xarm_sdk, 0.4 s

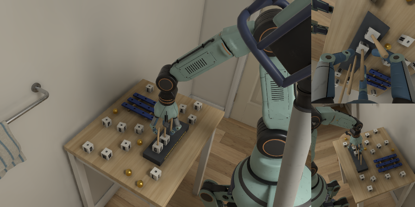R 352 45 112, 0 -1 -100, 99 -12 0, 48, tips 0 -32 146, 28 16 146, -28 16 147. Base. Camera 101 727 880, 30 -69 -66, -91 -42 3
arm.set_servo_cartesian([351.7, 45.2, 111.6, -180.0, 0.4, 83.1])
arm.set_gripper_position(288)
arm.move_thumb(0.0, -32.0, 146.4)
arm.move_index(27.8, 15.9, 146.4)
arm.move_middle(-27.8, 16.1, 146.9)
base.move(0.0, 0.0, 0.0)

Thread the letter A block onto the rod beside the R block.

arm.set_servo_cartesian([350.8, 36.8, 184.2, -179.8, 0.3, 83.4])
arm.set_gripper_position(299)
arm.move_thumb(0.0, -32.6, 146.4)
arm.move_index(28.7, 16.6, 146.3)
arm.move_middle(-28.6, 16.8, 146.8)
